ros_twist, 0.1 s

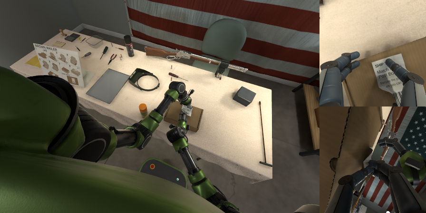R 510 25 858, 96 12 -26, 18 47 86, 0, tips 0 -5 144, 12 0 145, -12 2 145. L 608 55 839, 39 0 -92, -37 -91 -16, 59, tips 0 38 145, 12 -38 146, -12 -37 146. Base. Head 24 60. Camera 92 27 1627, 46 20 -87, 41 -91 0

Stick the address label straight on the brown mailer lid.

right_twist: {linear: {x: 0.025, y: 0.047, z: 0.076}, angular: {x: 0.59, y: 0.37, z: -0.31}}
right_gripper: {position: 0.000}
right_thumb: {thumb_x: 0.000, thumb_y: -0.087, thumb_z: 0.049}
right_index: {index_x: 0.000, index_y: 0.073, index_z: 0.041}
right_middle: {middle_x: 0.000, middle_y: 0.099, middle_z: 0.071}
left_twist: {linear: {x: 0.000, y: 0.000, z: 0.000}, angular: {x: 0.00, y: 0.00, z: 0.00}}
left_gripper: {position: 0.060}
left_thumb: {thumb_x: 0.000, thumb_y: 0.000, thumb_z: 0.000}
left_index: {index_x: 0.000, index_y: 0.000, index_z: 0.000}
left_middle: {middle_x: 0.000, middle_y: 0.000, middle_z: 0.000}
cmd_vel: {linear: {x: 0.000, y: 0.000}, angular: {z: 0.00}}
head: {pan: 0.00, tilt: 0.00}
